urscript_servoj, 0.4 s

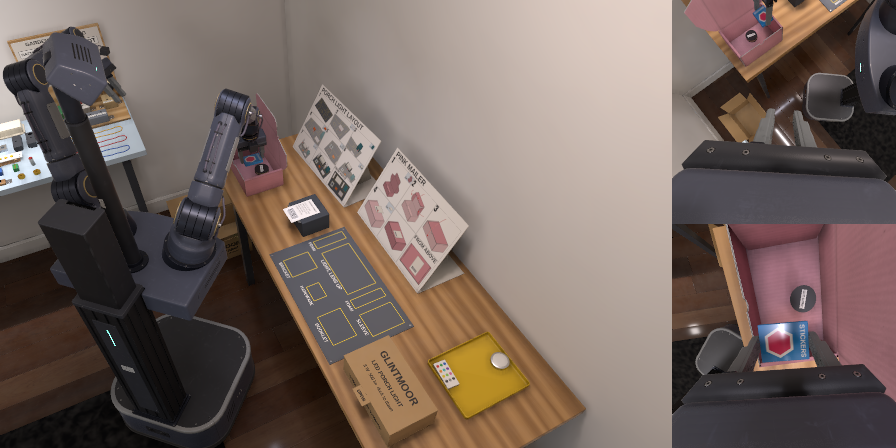R joints -11 52 -8 81 -13 41 -26, 592 -126 134, 13 10 -99, 65 -76 1, 69. L joints 10 19 -8 74 14 90 -108, 481 298 394, 1 -53 -85, -100 -1 -1, 26. Torso joints 572. Base. Camera -849 -885 1485, 65 19 -73, 29 -96 1
servoj([-0.1975, 0.9091, -0.1415, 1.4129, -0.2235, 0.7188, -0.4543]) # right
rq_move(95) # right
servoj([0.1777, 0.3386, -0.1448, 1.2872, 0.2496, 1.5681, -1.8932]) # left
rq_move(195) # left
set_torso([0.572])
set_base([0.000, 0.000, 0.0000])

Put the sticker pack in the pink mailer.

servoj([-0.0983, 1.0802, -0.1120, 1.3622, -0.2382, 0.5874, -0.5481]) # right
rq_move(117) # right
servoj([0.1779, 0.3377, -0.1448, 1.2879, 0.2498, 1.5690, -1.8937]) # left
set_base([0.000, 0.000, 0.0003])
